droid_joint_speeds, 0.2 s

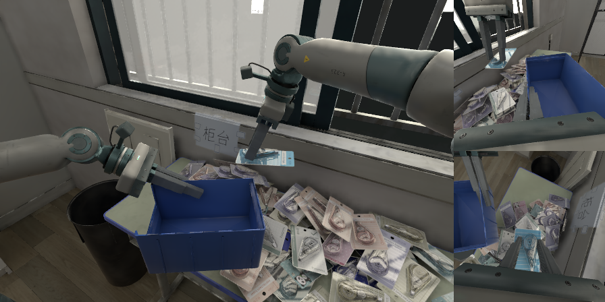R joints 109 -15 -100 51 -58 75 -44, 627 273 277, -2 31 -95, 96 28 7, 41. L joints 99 100 -101 133 123 -38 -40, 456 331 234, 48 -72 -50, -82 -57 3, 3. Torso joints 623. Camera 131 51 611, 72 44 -53, 52 -85 0

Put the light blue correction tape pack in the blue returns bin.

[0.29, 0.03, 0.15, 0.41, 0.10, 0.16, 0.17, 0.69, 0.00, 0.00, 0.00, 0.00, 0.00, 0.00, 0.00, 1.00, 0.000]
